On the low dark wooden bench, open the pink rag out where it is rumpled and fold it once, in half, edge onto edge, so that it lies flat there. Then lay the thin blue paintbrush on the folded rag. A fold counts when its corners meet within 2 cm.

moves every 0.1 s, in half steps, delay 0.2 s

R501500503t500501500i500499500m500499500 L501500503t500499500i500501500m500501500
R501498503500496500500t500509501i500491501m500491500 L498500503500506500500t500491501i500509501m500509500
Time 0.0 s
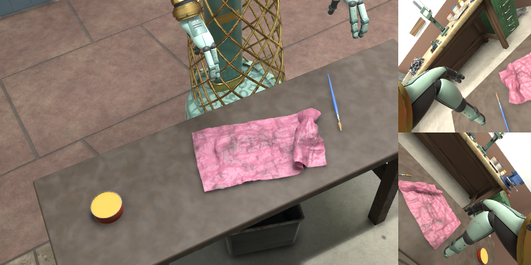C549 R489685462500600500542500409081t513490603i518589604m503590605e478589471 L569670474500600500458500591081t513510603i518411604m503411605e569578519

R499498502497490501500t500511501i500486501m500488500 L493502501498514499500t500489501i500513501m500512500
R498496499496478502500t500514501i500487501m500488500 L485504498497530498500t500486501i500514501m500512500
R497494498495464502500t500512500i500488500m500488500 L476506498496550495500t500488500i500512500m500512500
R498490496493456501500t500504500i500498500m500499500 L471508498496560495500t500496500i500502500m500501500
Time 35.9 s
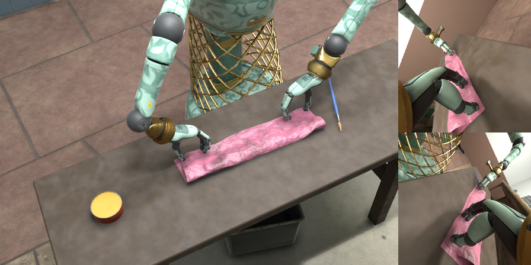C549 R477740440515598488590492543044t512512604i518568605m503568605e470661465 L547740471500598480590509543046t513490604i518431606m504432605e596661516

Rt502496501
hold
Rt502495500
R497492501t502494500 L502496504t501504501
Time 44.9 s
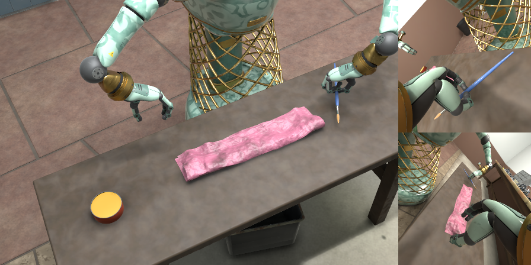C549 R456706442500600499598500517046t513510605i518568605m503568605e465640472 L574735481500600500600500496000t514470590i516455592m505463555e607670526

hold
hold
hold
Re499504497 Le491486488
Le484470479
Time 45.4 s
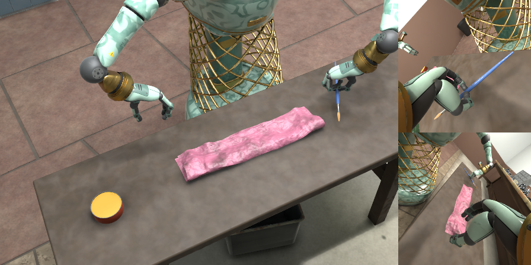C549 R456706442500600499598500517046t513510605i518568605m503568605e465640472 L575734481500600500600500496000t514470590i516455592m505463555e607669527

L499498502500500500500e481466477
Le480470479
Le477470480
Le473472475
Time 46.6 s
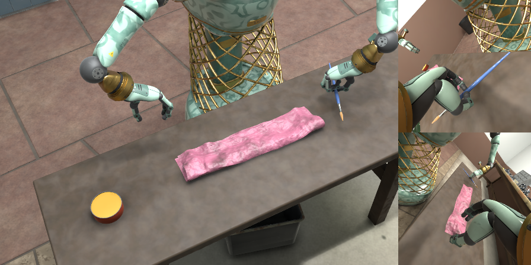C549 R456706442500600499598500517046t513510605i518568605m503568605e465640472 L573734480501600500600499503000t515470590i516455592m505462554e594652517

L443492470500440500500
L443494470497440501500
L443496470497440501500
L443498470499440502500
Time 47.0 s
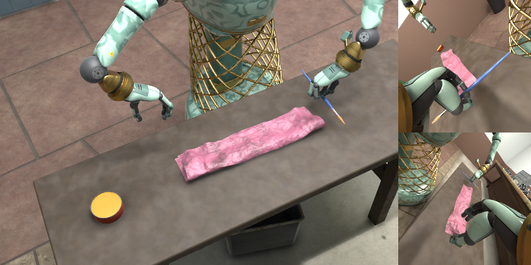C549 R456706442500600499598500517046t513510605i518568605m503568605e465640472 L562732474501600501591499542000t515470590i516455592m505462554e592648516

L443500470499440502500
L445500471498440499500
L446498469498440499500
L446500469498440499500e453518473
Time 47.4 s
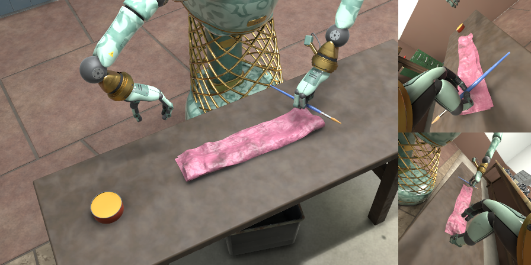C549 R456706442500600499598500517046t513510605i518568605m503568605e465640472 L549732468500600501563499578000t515470590i516455592m505462554e587647514

L444500468497440501500
L444502468497438501500
L444502468497438501500e430534474
L446506469498436499500e438558476
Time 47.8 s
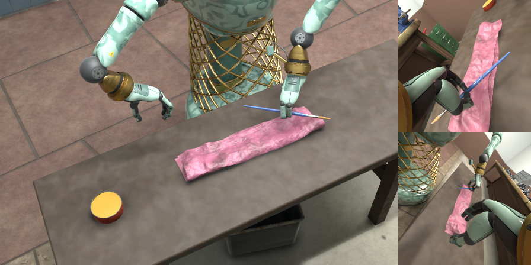C549 R456706442500600499598500517046t513510605i518568605m503568605e465640473 L537732460500600501522499598000t515470590i516455592m505462554e576650508

L448512470498436499500e437578481
L454520476499444502500e441592487
Re499508497 L465528485499466502500e463604500
L482534492498484499500e480602507
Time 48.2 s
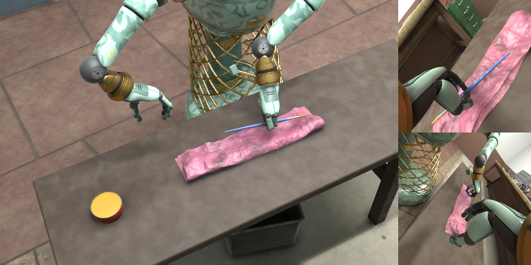C549 R456706442500600499598500517046t513510605i518568605m503568605e465640473 L525734454500600501475499597000t515470590i516455592m505462554e562661504

L498534496e490576510
L502528501498498499500e492546509
L501518503e493528508
L501510503e494518506
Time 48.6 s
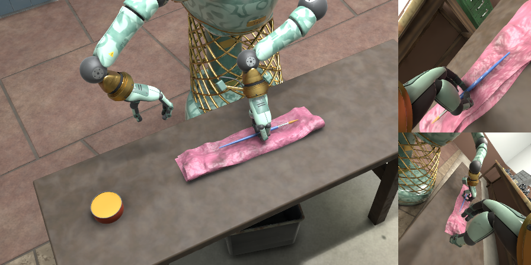C549 R456706442500600499598500517046t513510605i518568605m503568605e466640473 L521741452500600501463499593000t515470590i516455592m505462554e557680504

Le496508502
L501500503
hold
hold
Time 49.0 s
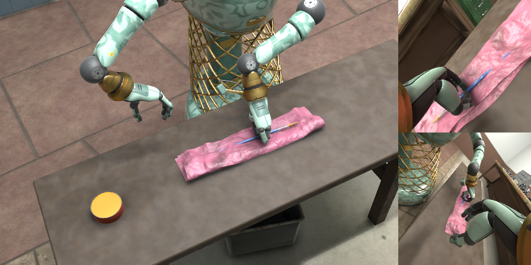C549 R456706442500600499598500517046t513510605i518568605m503568605e465640472 L521743452500600501463500593000t515470590i516455592m505462554e556684505

hold
hold
hold
L503498502
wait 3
Lt500498499i500501499m500500501
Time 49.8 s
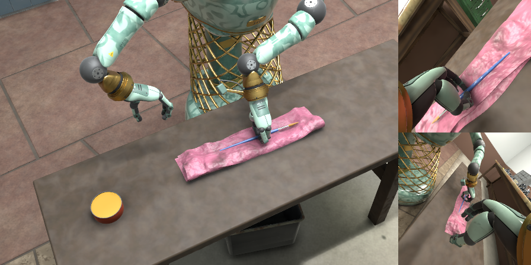C549 R456706442500600499598500517046t513510605i518568605m503568605e465640473 L521743451500600501463500593000t515470590i516455592m505462554e557683505

Lt500504501i499494500m500501504
Lt500508501i499489500m500502505
Lt500508500i499489500m500501506
hold
Lm500499504
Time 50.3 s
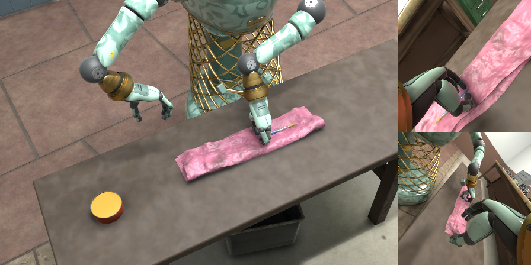C549 R456706442500600499598500517046t513510605i518568605m503568605e465640473 L521743451500600501463500593007t515475591i515447592m505464558e557683505

hold
hold
hold
hold
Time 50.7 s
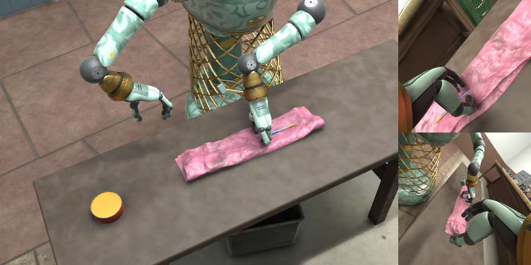C549 R456706442500600499598500517046t513510605i518568605m503568605e465640473 L521743451500600501463500593013t514479590i514442592m505463563e557683505

L501498503
L501496503
L501486503
L502476504
L506456506
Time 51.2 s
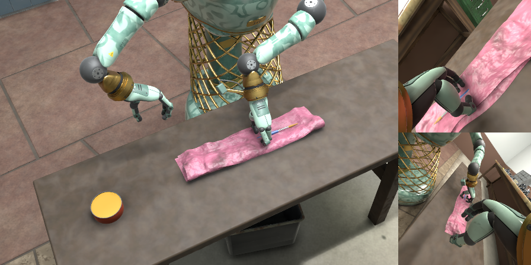C549 R456706442500600499598500517046t513510605i518568605m503568605e465640473 L521743451500600501463500593013t514479590i514442592m505463563e557683505

L509436508t499503500i499498500
L516426509t498510501i498490500
L521426512t498512502i498486502
L523434513t499511502
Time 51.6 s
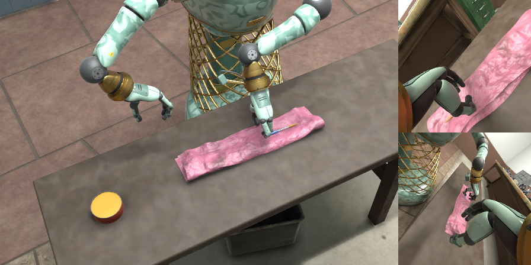C549 R456706442500600499598500517046t513510605i518568605m503568605e465640473 L522734452500600500463500593014t514479590i514442592m505463563e560678504

L523444513t500507502
L517458510
L512474507
L506488506
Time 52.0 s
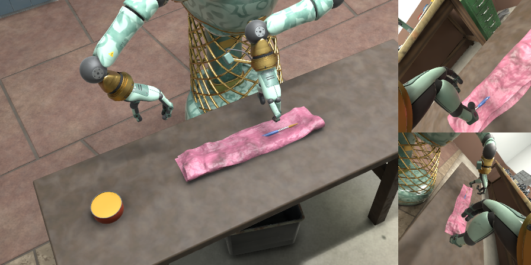C549 R456706442500600499598500517046t513510605i518568605m503568605e465640473 L527719454500600500463500593033t513492593i512428594m505463563e567669503

hold
hold
L501506503t500499499i501503498
L503516502t501490497i502511498
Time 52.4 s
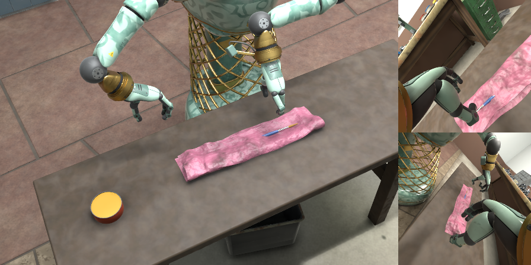C549 R456706442500600499598500517046t513510605i518568605m503568605e465640472 L528716455500600501463500593035t513493593i512428594m505463563e569667504

L505530503t501487497i501512498e502524501
L507544504i501510499e503530502
L507548504t501490499e499534502
L507548504i501505500e498530503
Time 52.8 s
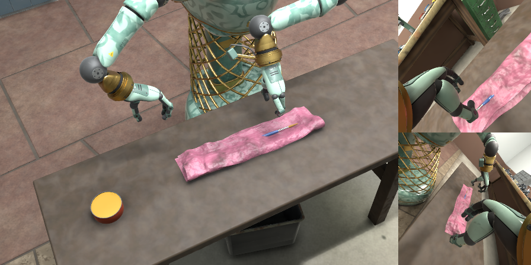C549 R456706442500600499598500517046t513510605i518568605m503568605e465640473 L529719455500600501463500593023t514486591i514437592m505463563e570669504

L506550506499500502500t500498500i500501500
L507550504t499504499i500504499m500500498
L507544504t500503500i500503500m500500499
L505536503t500498500
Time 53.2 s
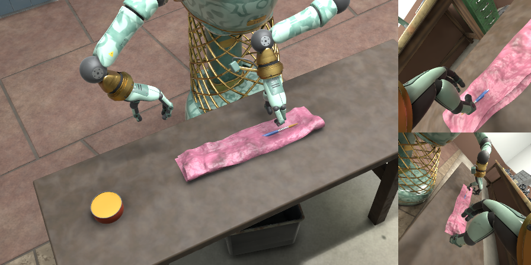C549 R456706442500600499599500517046t513510605i518568605m503568605e465640472 L530730455500600500463500593011t514477591i514443591m505463563e570676504

L503526502m500500501
L502516504t500500499i500501500
Lt500498499i500503499m500500499
Lt500501500i500501500m500500501
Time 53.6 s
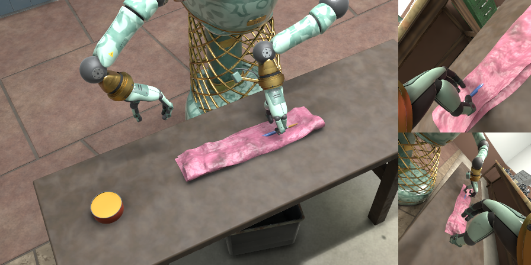C549 R456706442500600499598500517046t513510605i518568605m503568605e465640472 L531738455500600500463500593010t514477591i515445591m505463562e570680505

Lt500498500i500502499m500500499
Li500498501m500500501
L501502503
L499510502
L499518502498502499500
